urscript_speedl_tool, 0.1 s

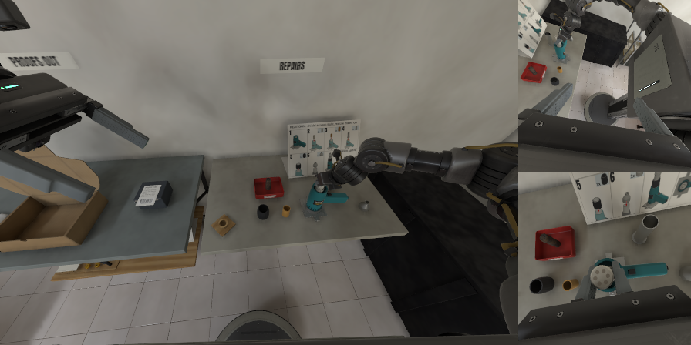R 266 552 495, -10 85 52, 98 0 19, 27. L -195 152 177, 74 67 -8, 1 -13 -99, 110. Base. Camera 1496, 0 71 71, 100 0 0

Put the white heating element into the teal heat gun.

speedl(in_tool([-0.017, 0.004, 0.022, 0.00, 0.00, 0.00]), a=5) # right
rq_move(255) # right
speedl(in_tool([0.000, 0.000, 0.000, 0.00, 0.00, 0.00]), a=5) # left
rq_move(0) # left
set_base([0.000, 0.000, 0.00])
